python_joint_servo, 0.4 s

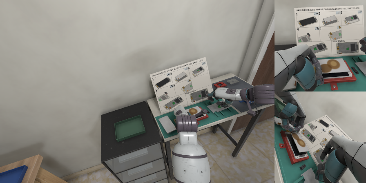R joints 50 62 -42 137 13 -68 48, 628 -236 89, 41 -13 -90, 89 26 37, 6, tips 24 40 133, 26 77 135, 9 55 93. L joints 49 17 -29 115 32 -77 43, 681 -49 50, -3 -49 -87, -99 16 -5, 0, tips 24 -49 133, 28 -65 135, 9 -55 81. Torso joints 475. Camera 353 385 729, 72 -32 -61, -55 -81 -21
right.servo_j([0.873, 1.082, -0.727, 2.388, 0.223, -1.183, 0.838])
right.gripper.move(0.006)
right.move_thumb(0.024, 0.040, 0.133)
right.move_index(0.026, 0.077, 0.135)
right.move_middle(0.009, 0.055, 0.093)
left.servo_j([0.852, 0.304, -0.515, 2.009, 0.551, -1.345, 0.746])
left.gripper.move(0.000)
left.move_thumb(0.024, -0.049, 0.133)
left.move_index(0.028, -0.065, 0.135)
left.move_middle(0.009, -0.055, 0.081)
torso.move(0.475)

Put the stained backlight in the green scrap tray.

right.servo_j([0.897, 1.063, -0.740, 2.372, 0.264, -1.163, 0.797])
right.gripper.move(0.003)
right.move_thumb(0.024, 0.041, 0.133)
right.move_index(0.026, 0.076, 0.135)
right.move_middle(0.008, 0.055, 0.093)
left.servo_j([0.854, 0.331, -0.481, 1.997, 0.617, -1.320, 0.708])
left.move_thumb(0.025, -0.058, 0.129)
left.move_index(0.029, -0.057, 0.130)
left.move_middle(0.009, -0.056, 0.079)
